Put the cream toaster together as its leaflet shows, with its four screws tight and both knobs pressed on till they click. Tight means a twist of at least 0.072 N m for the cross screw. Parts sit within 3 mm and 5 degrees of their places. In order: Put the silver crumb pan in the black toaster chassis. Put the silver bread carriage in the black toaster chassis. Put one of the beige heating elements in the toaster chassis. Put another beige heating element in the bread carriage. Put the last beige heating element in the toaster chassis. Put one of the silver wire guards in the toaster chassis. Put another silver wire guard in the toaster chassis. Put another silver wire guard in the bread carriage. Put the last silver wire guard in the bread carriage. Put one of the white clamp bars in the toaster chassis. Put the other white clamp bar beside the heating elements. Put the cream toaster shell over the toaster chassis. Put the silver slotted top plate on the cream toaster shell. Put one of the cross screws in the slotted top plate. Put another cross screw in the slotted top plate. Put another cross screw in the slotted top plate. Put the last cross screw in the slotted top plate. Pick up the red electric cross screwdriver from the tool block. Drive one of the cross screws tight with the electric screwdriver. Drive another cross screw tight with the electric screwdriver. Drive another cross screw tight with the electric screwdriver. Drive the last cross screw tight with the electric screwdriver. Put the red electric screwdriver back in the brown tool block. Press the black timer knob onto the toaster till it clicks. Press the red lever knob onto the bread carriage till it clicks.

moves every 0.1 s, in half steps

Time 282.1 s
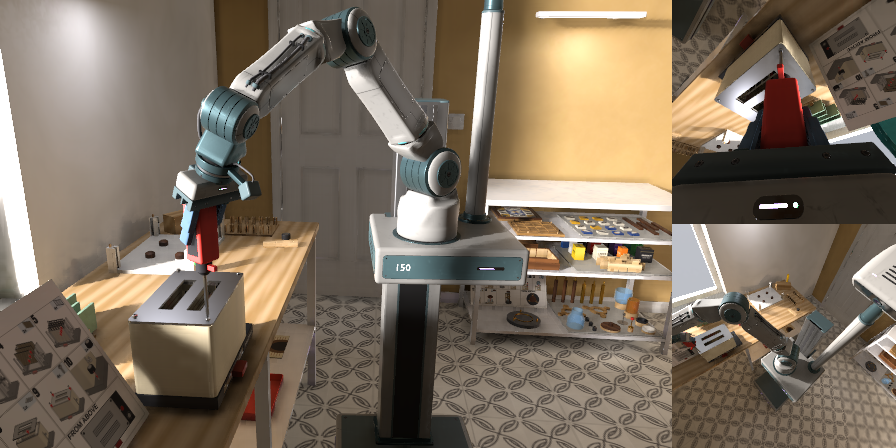C517 R443574464468592523441500419042e505488520

hold
hold
R497510501
hold
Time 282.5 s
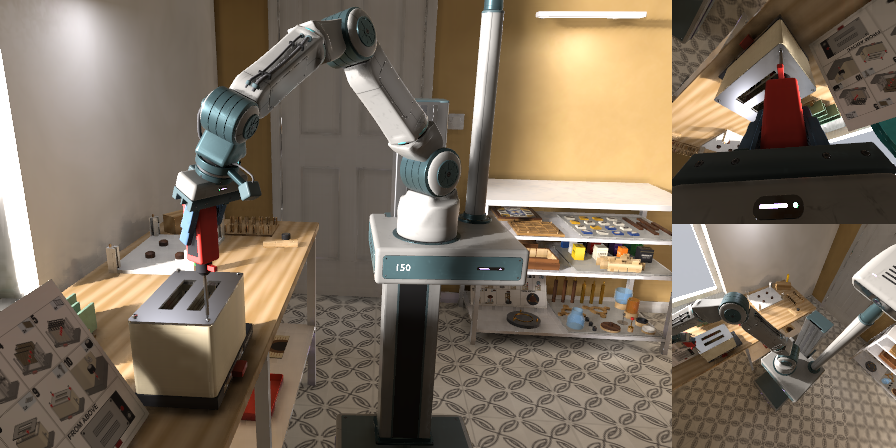C517 R443574464468592523441500419042e505488520

hold
hold
R499510502
hold
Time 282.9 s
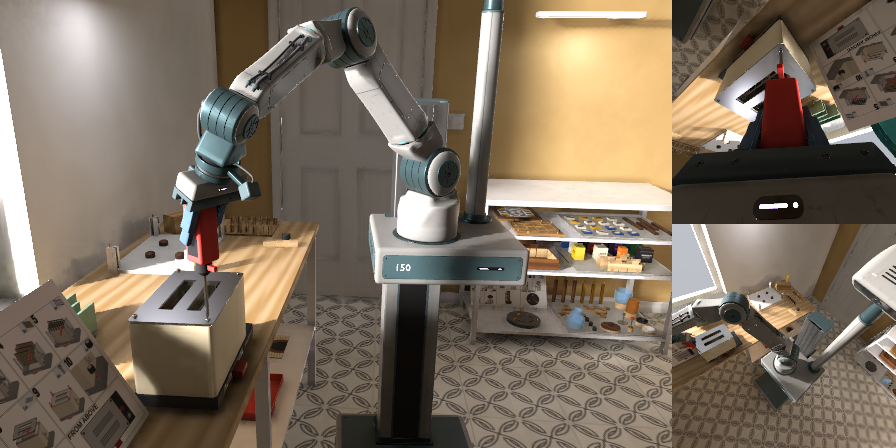C517 R443574464468592523441500419042e505488520

R497512501
hold
hold
hold
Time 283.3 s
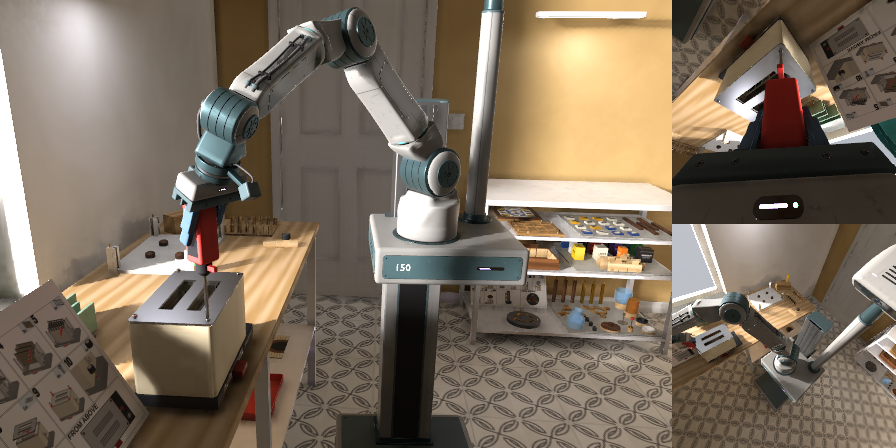C517 R443574464468592523441500419042e505488520

hold
hold
hold
R496512502
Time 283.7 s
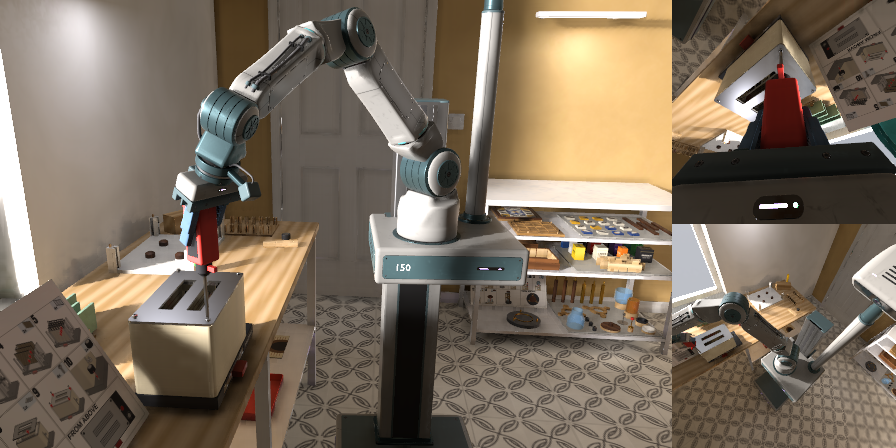C517 R443574464468592523441500419042e505488520

hold
hold
hold
hold
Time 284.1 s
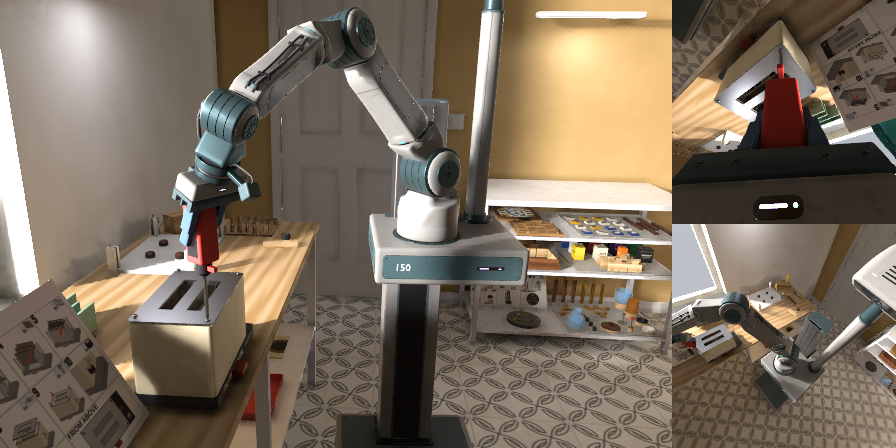C517 R443574464468592523441500419042e505488520

hold
hold
hold
hold
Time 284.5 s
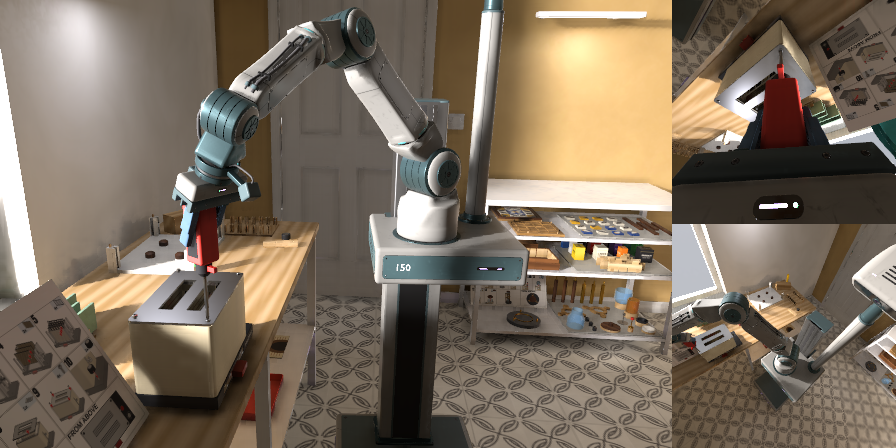C517 R443575464468592523441500419042e505488520

hold
hold
hold
hold
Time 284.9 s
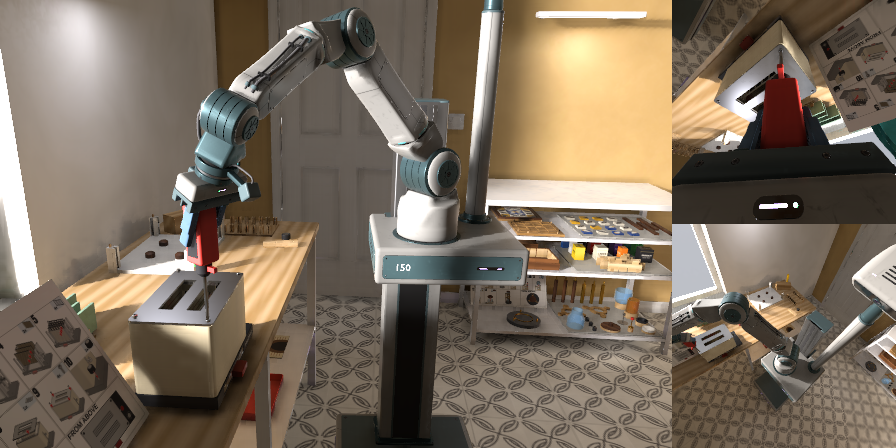C517 R443575464468592523441500419042e505488520

hold
hold
hold
hold
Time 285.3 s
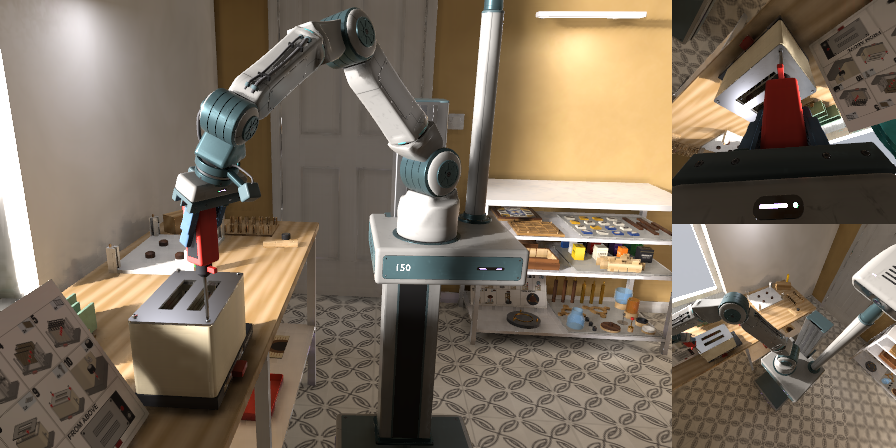C517 R443575464468592523441500419042e505488520

hold
hold
hold
hold
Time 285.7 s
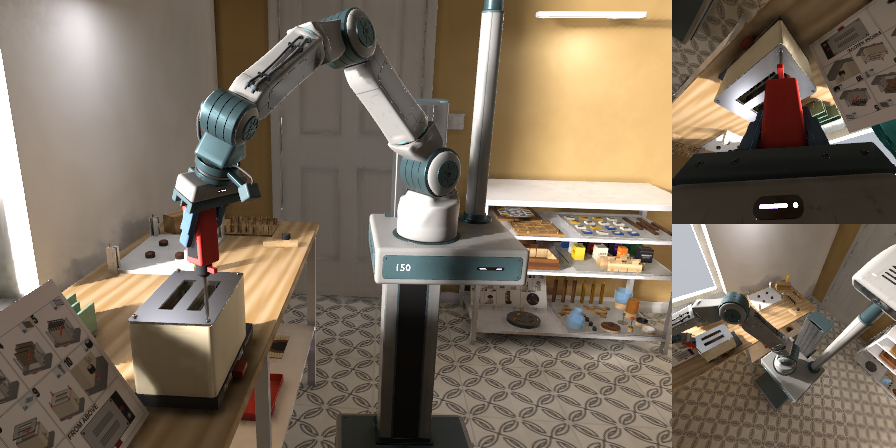C517 R443575464468592523441500419042e505488520

hold
hold
hold
hold
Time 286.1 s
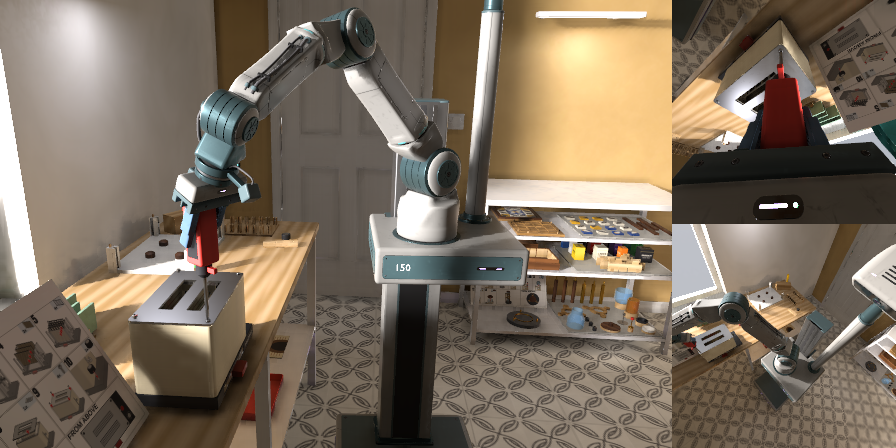C517 R443575464468592523441500419042e505488520

hold
hold
hold
hold
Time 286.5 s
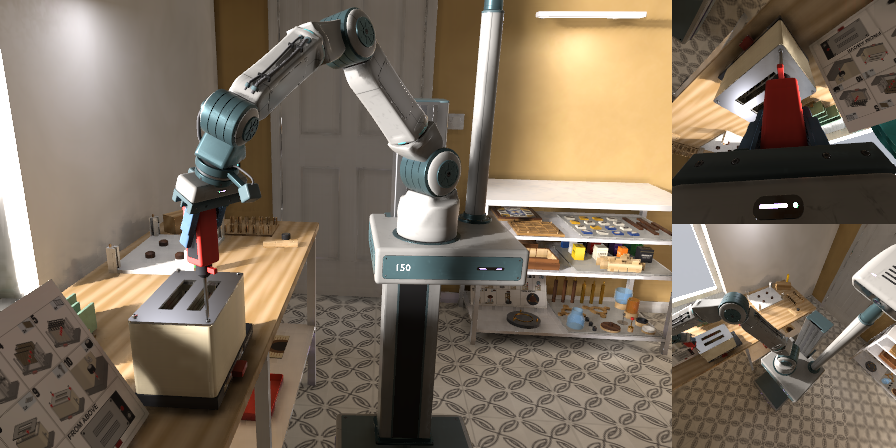C517 R443575464468592523442500419042e505488520

hold
hold
hold
R497506501
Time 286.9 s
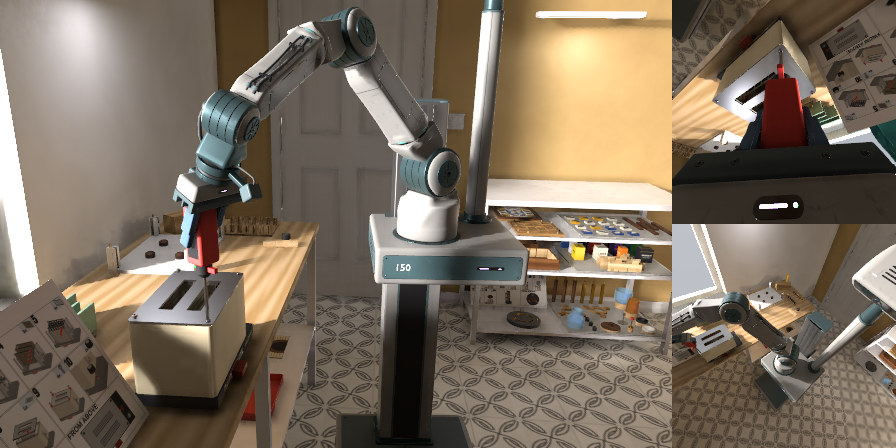C517 R443575464467592522443500418042e505488520

hold
R497504501
R497500501502504501500
R497496501
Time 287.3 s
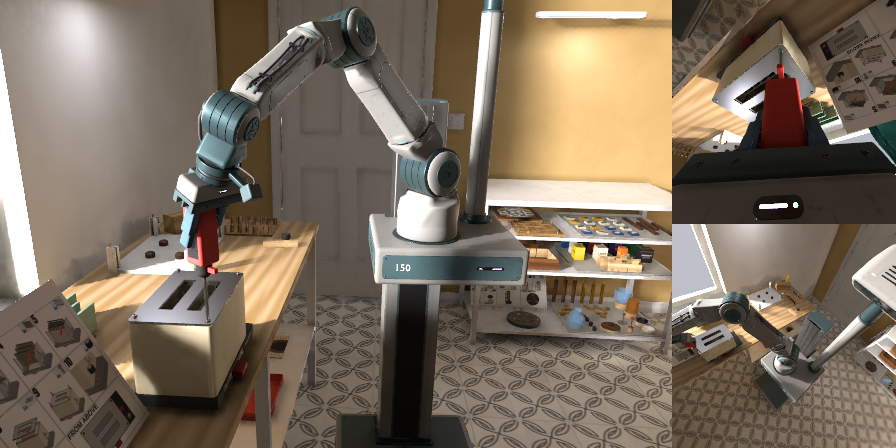C517 R443575464467592522443500418042e505488520

R497490501501502503500
R492482502
R476470504
R447464504
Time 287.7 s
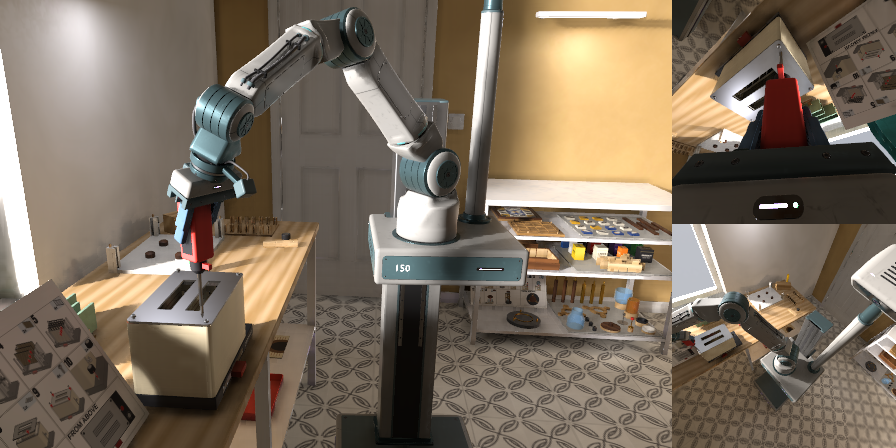C517 R439572464467592523442499418042e505488521

R419472505502502501500e460534491
R392488502502502501500e443556485
R381490505502502501500e441566481
R397490506
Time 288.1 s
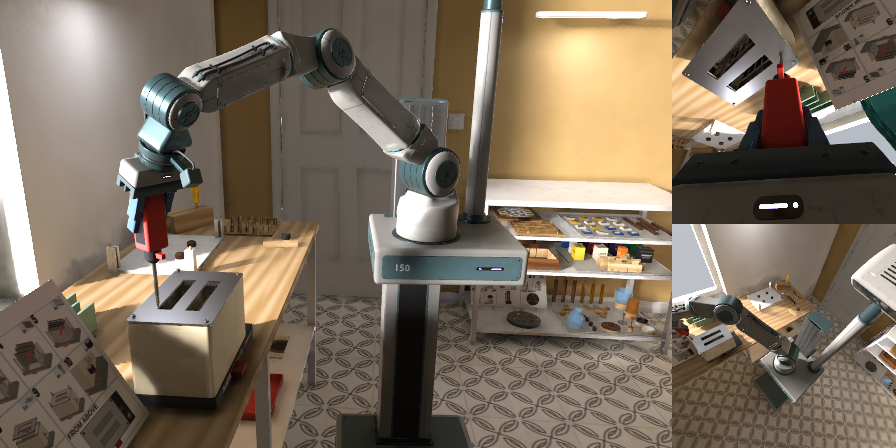C517 R418569465467591524441500419042e495498518

R424494504
R454500502499500502500
R478500500
hold
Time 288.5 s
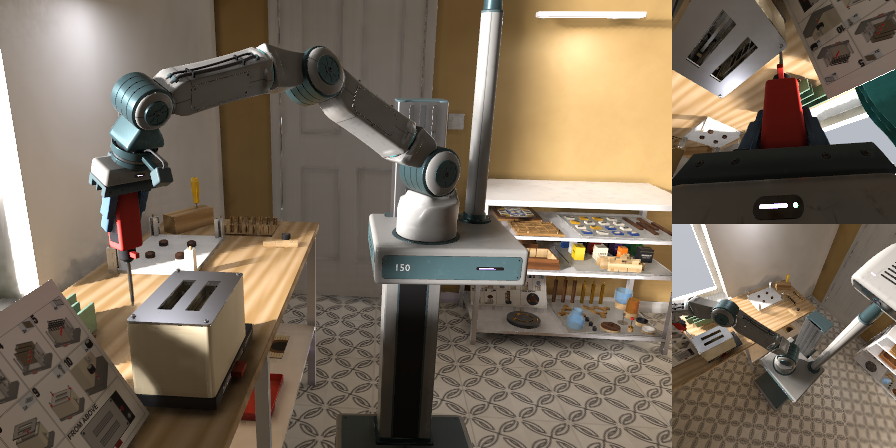C517 R409569466467591524441500419042e490506515

hold
R503498499
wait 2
R503498499
hold
R503498499
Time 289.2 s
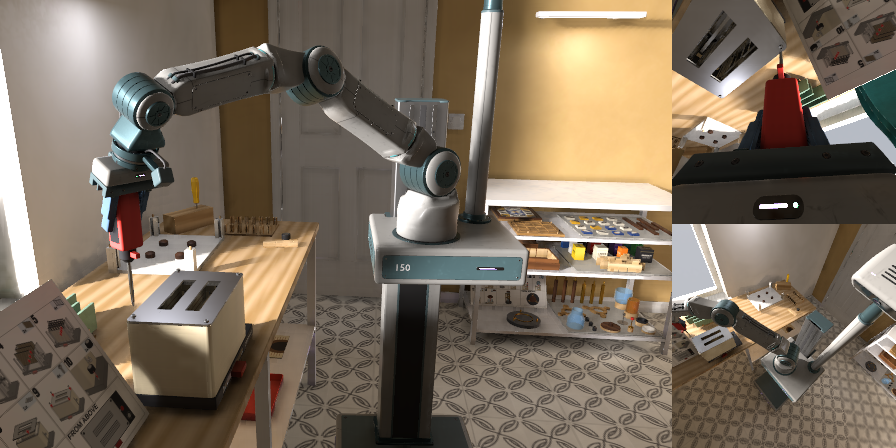C517 R410569465467591524441499419042e490506515

hold
hold
R500508500
R500520500
R500524500
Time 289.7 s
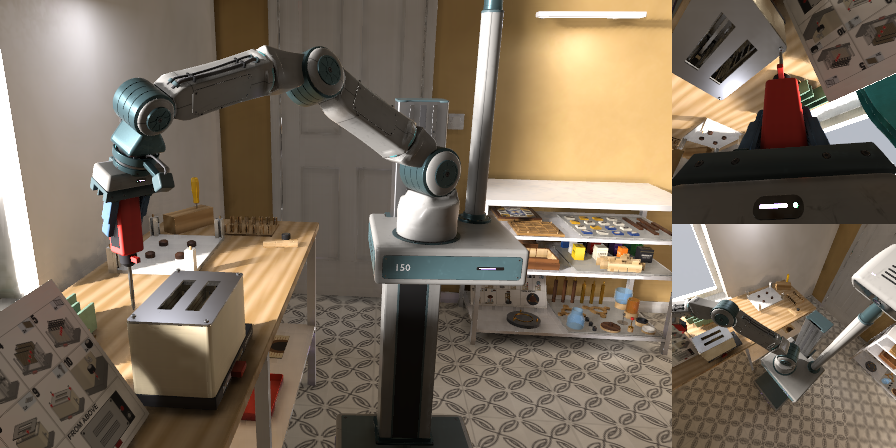C517 R410572465467591524441499419042e490506515

R500518500
R499512502
R499510502
R501508503
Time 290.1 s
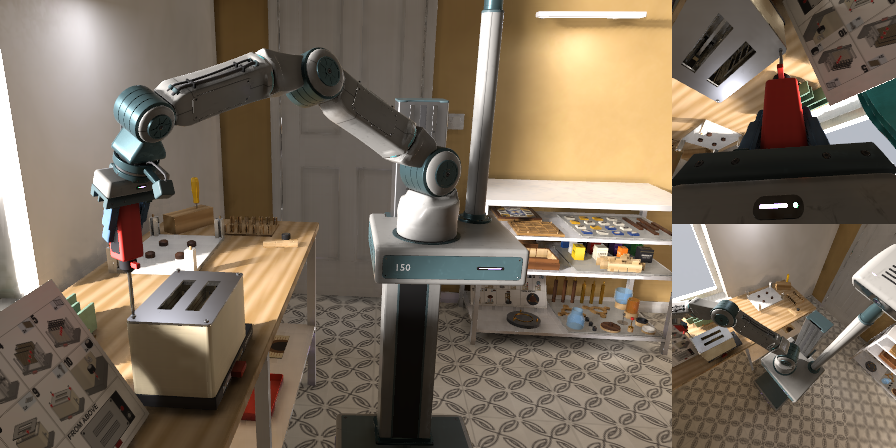C517 R409574465466591523441499419042e489507515

R500510500
hold
hold
hold
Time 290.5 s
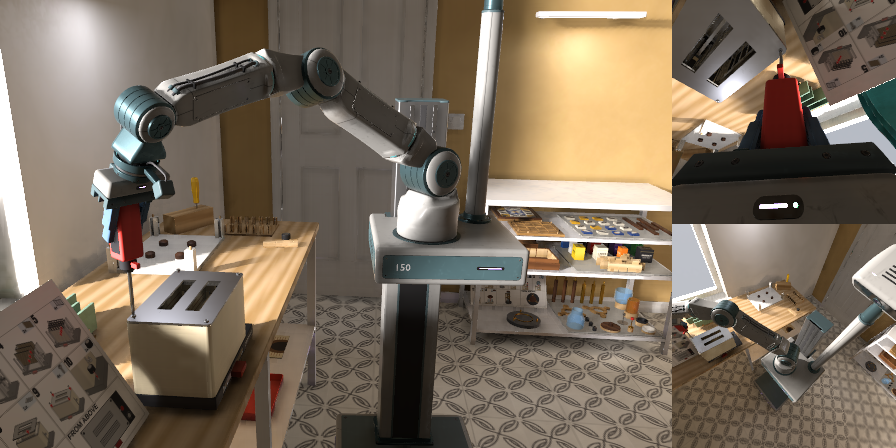C517 R409574465466591524441499419042e489507515

hold
hold
R499510502
hold
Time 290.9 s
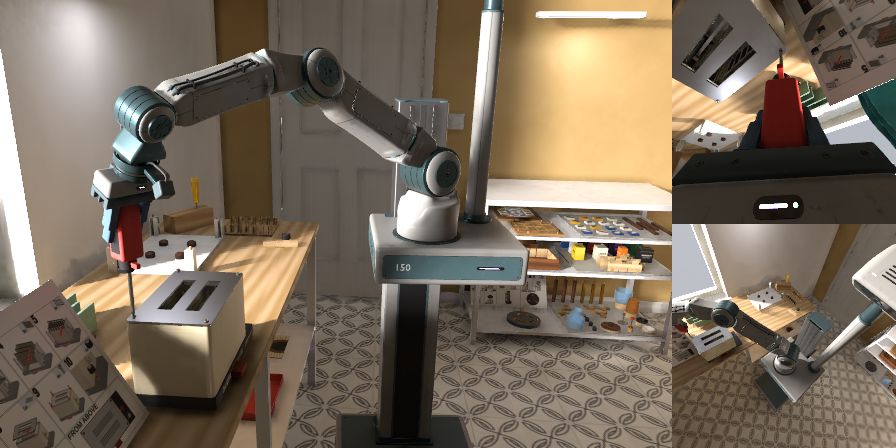C517 R409574465466591524441499419042e489507515

hold
R500510500
hold
R500512500
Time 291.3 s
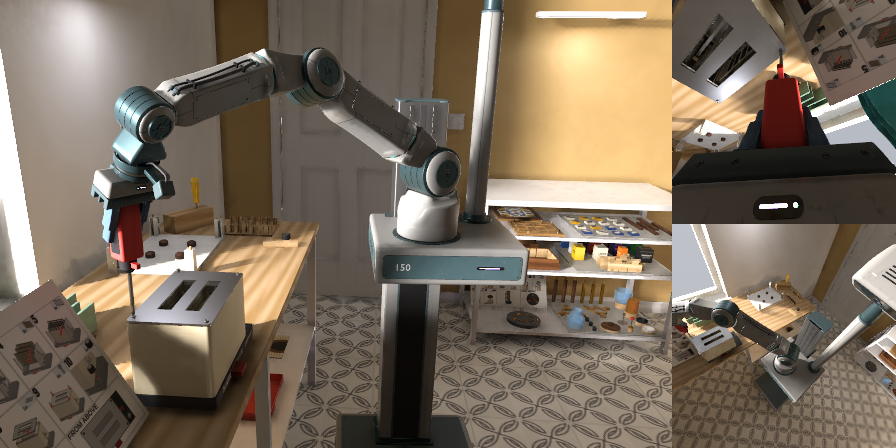C517 R409574465466591523441499419042e489507515

hold
hold
hold
hold
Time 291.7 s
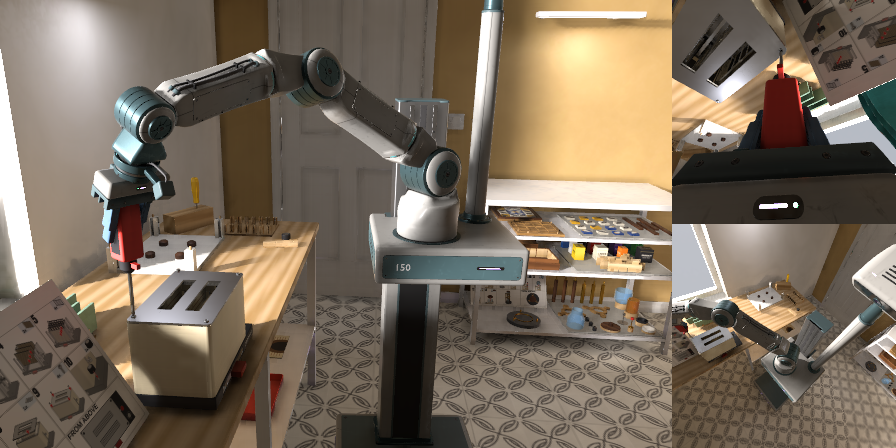C517 R409574465466591524441499419042e489507515

hold
R499512502
hold
hold
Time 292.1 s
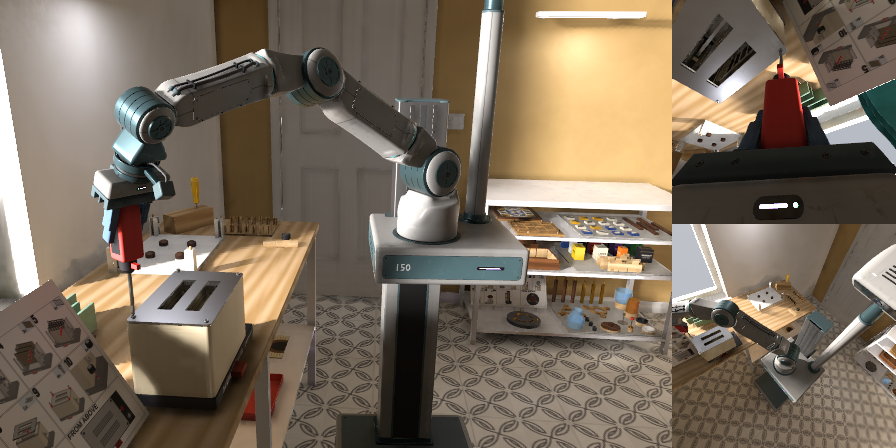C517 R409574465466591523441499419042e489507515

hold
hold
hold
hold
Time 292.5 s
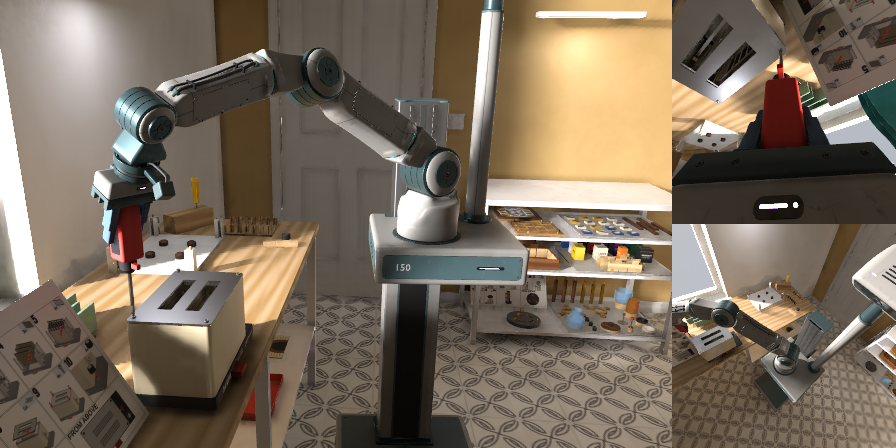C517 R409574465466591523441499419042e489507515

hold
hold
hold
hold
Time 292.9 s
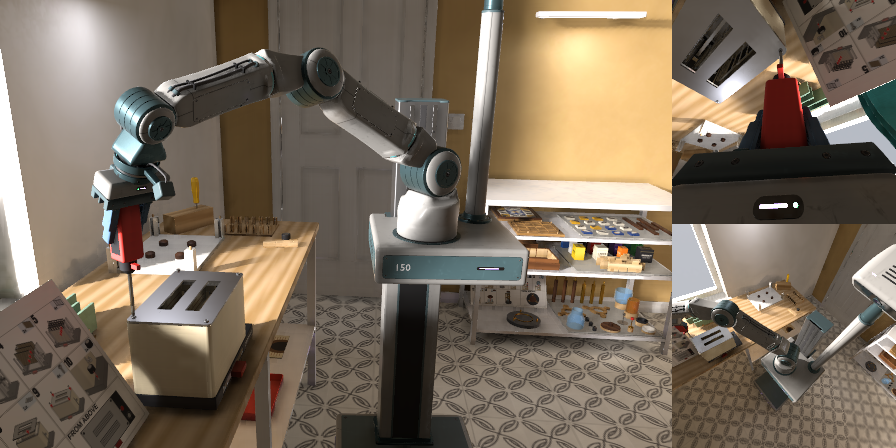C517 R409575465466591523441499419042e489507515

hold
hold
hold
hold
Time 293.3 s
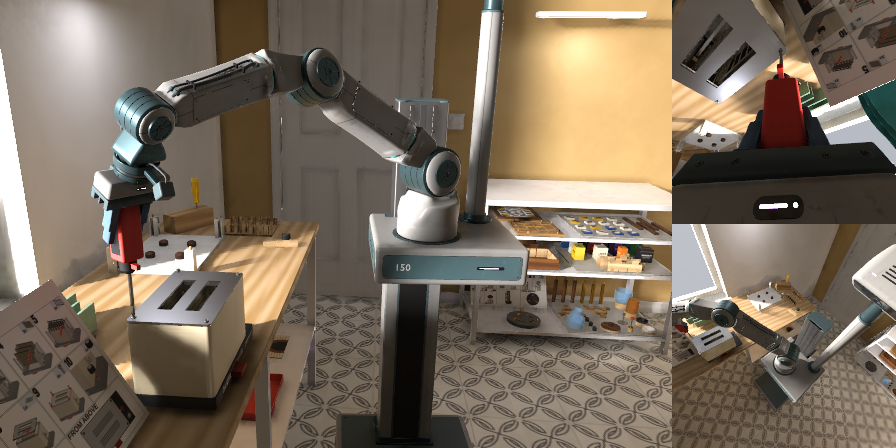C517 R409575465466591523441499419042e489507515

hold
hold
hold
hold
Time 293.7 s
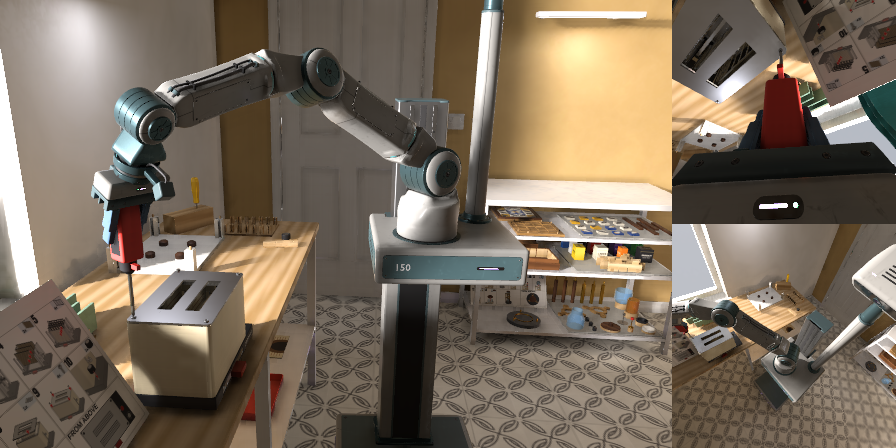C517 R409575465466591523441499419042e489507515

hold
hold
hold
hold
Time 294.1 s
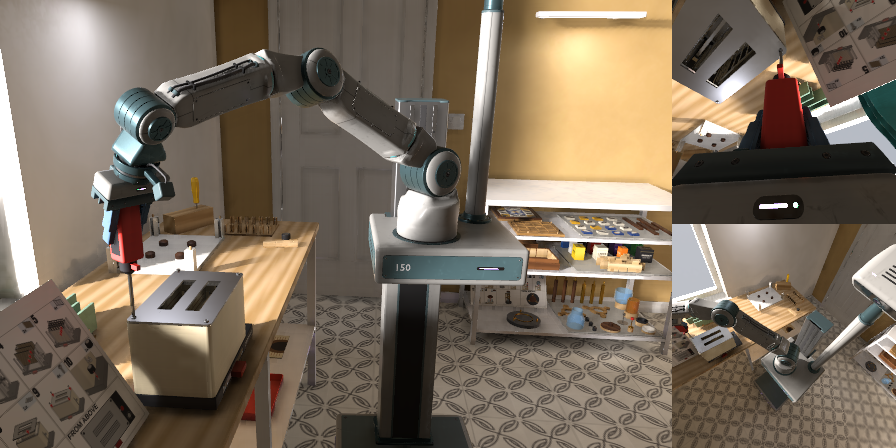C517 R409575465466591523441499419042e489507515

hold
hold
hold
hold
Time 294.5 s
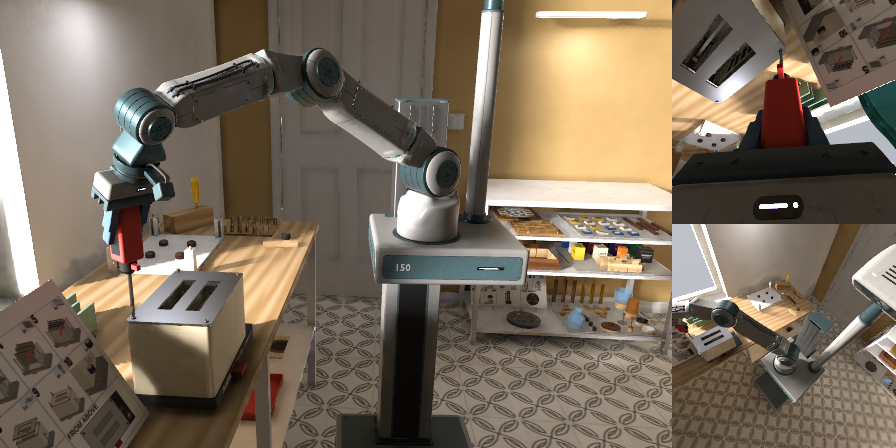C517 R409575465466591523441499419042e489507515

hold
hold
hold
hold
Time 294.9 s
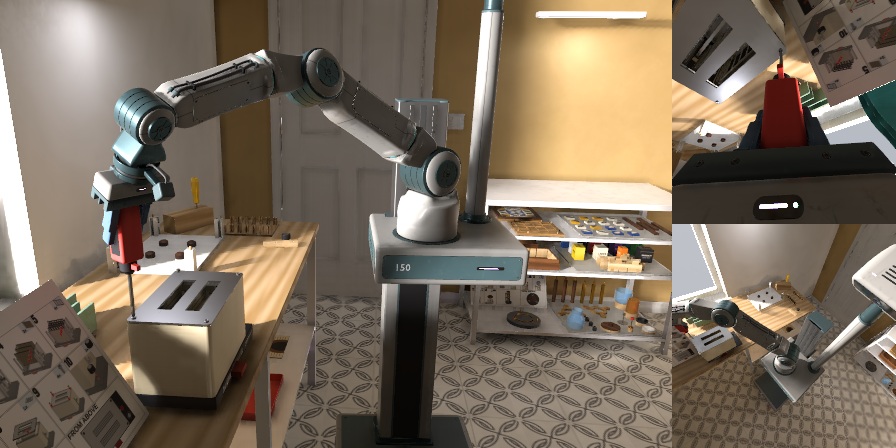C517 R409575465466591523441499419042e489507515

hold
hold
hold
hold
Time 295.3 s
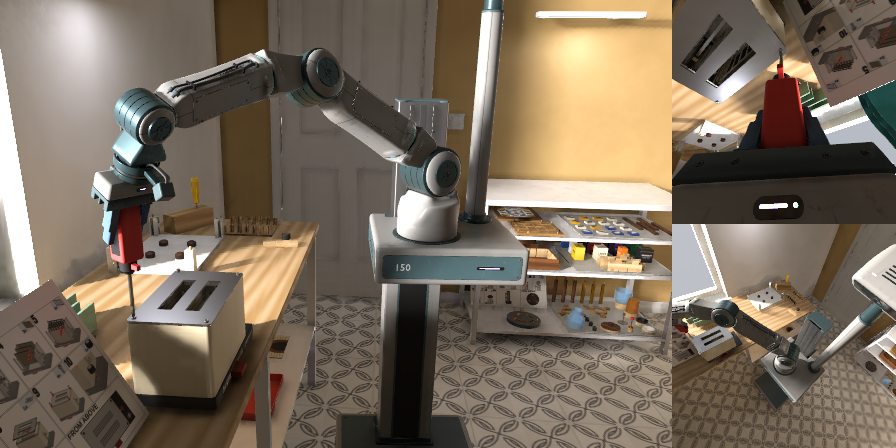C517 R409575465466591523441499419042e489507515

hold
hold
hold
hold
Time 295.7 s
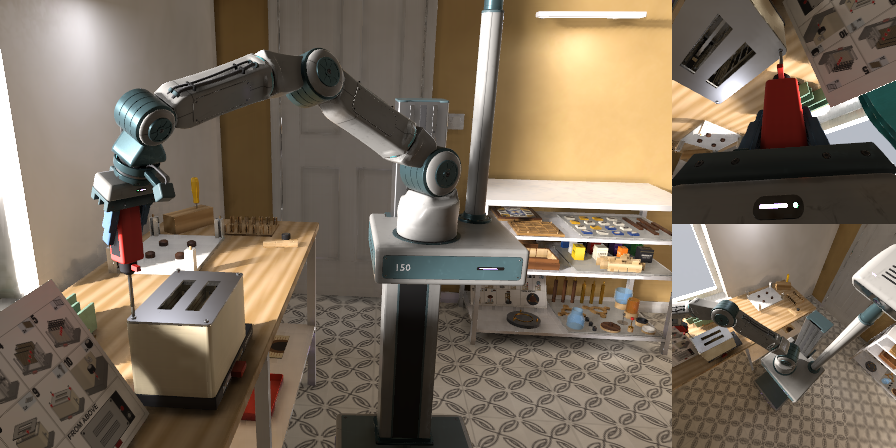C517 R409575465466591523441499419042e489507515

hold
hold
hold
hold
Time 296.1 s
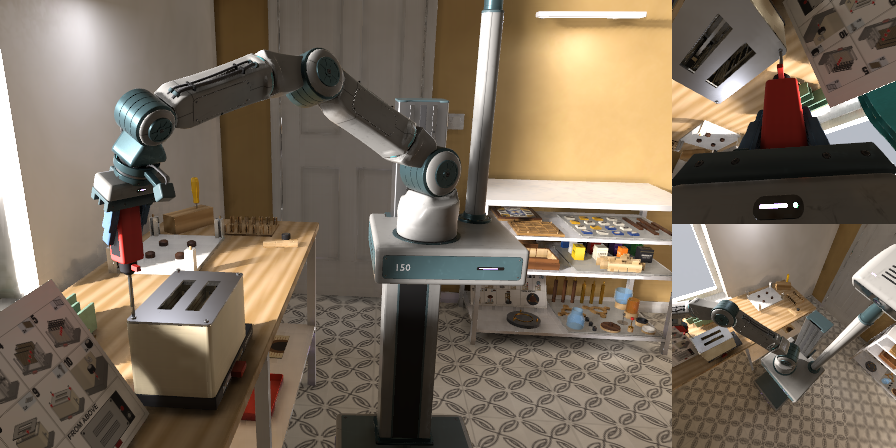C517 R409575465466591523442499419042e489507515

hold
hold
hold
hold
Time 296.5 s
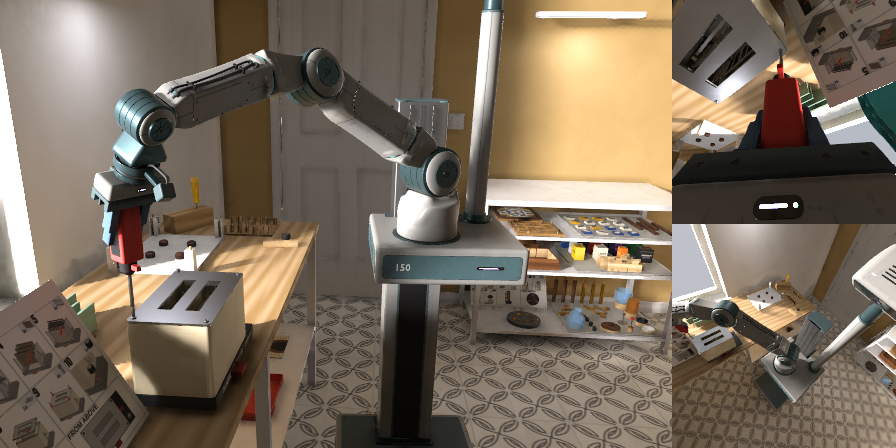C517 R409575465466591523442499418042e489507515

hold
hold
hold
hold
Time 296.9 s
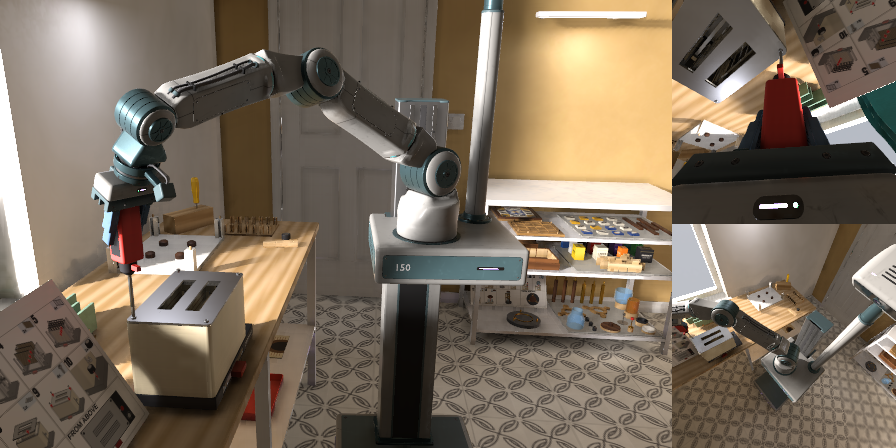C517 R409575465466591523442499418042e489507515

hold
R500502500
R500496500502500501500
R500488500
R500478507
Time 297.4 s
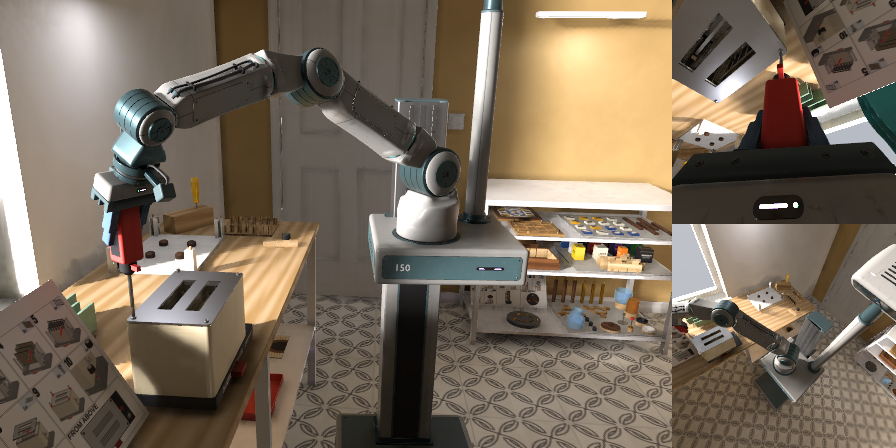C517 R409575465466591523443500418042e489507515

R502470534500502500500
R505464570e509450553
R509478605e515434576
R506490625e523430586
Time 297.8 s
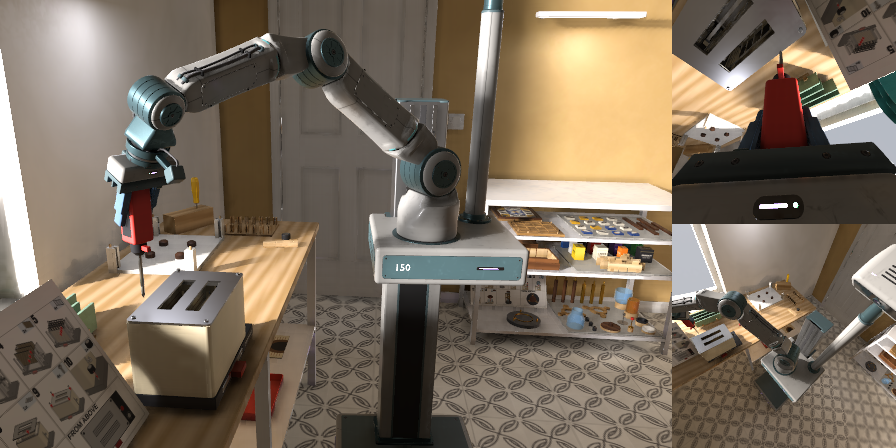C517 R410570481466591524442499419042e491498524

R508490636e529434585
R512488638499502497500e531442581
R509490634e534450574
R508492629e534458566
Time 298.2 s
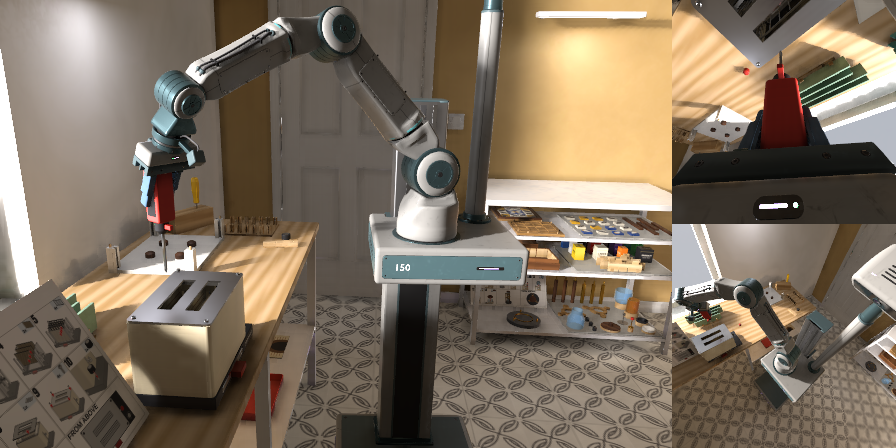C517 R411569505467591523441499419042e498486541

R508496602500502500500
R506500573
R504502535
hold
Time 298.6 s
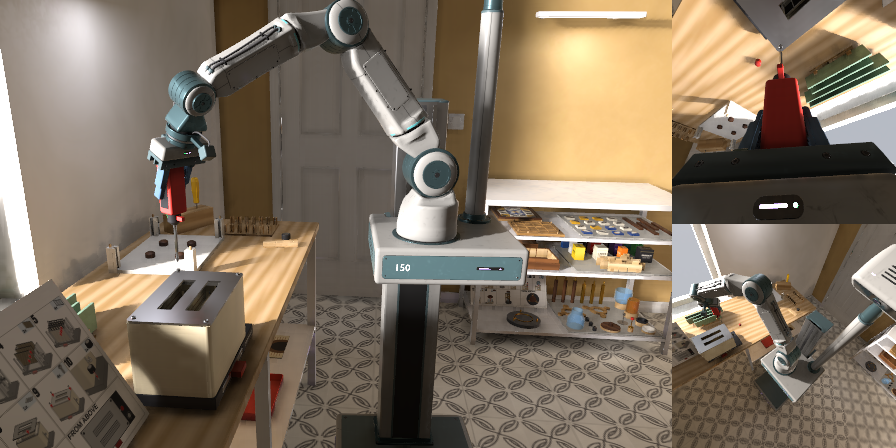C517 R413569521467591523441499419042e503481549

hold
R500498500
hold
hold
R500498500
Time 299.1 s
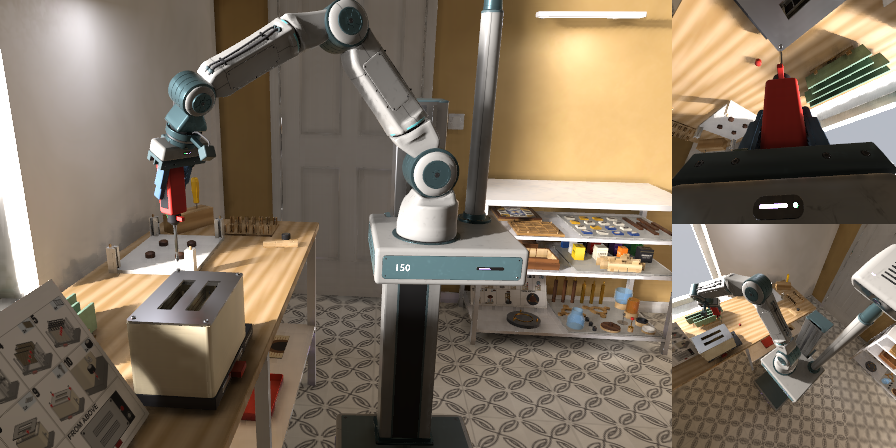C517 R412569521467591523441499419042e503481549

R499498502
hold
hold
hold
R501510498
